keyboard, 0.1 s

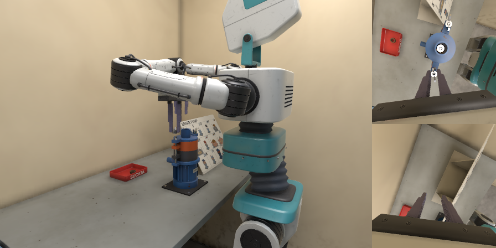R -28 155 1402, 0 100 0, 96 0 -28, 50. L -46 180 969, 0 100 -1, 99 0 -14, 20. Base. Camera 457, 0 16 99, 100 -1 0

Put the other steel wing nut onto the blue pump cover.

L> d1 f1 x20
